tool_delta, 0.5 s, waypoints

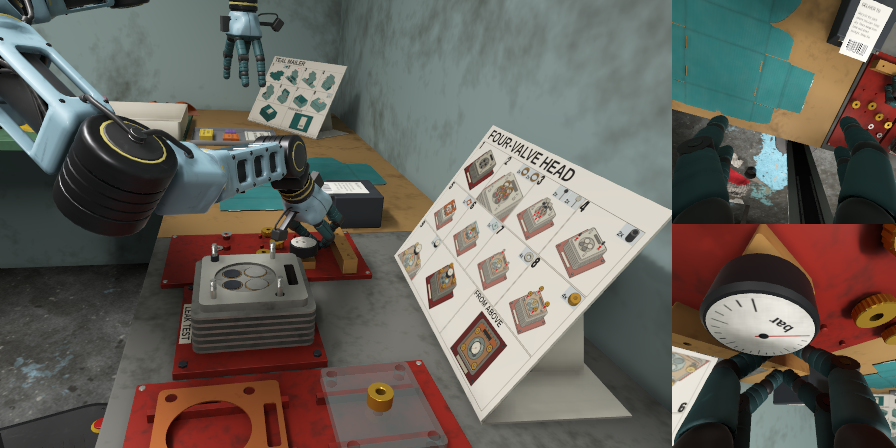R -1 369 837, 33 79 51, -84 0 54, 8, tips 19 -11 131, 19 13 131, -19 5 131, -19 -8 131. L -197 123 1111, 0 100 0, 48 0 -88, 112, tips 19 66 131, 19 -66 131, -19 -66 131, -19 66 131. Base. Camera 1213, 3 38 92, 100 -7 0

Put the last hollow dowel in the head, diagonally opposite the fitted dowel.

R513471394471500462492t500503499i500495498m500495498r500505498 L500500500 B500500500
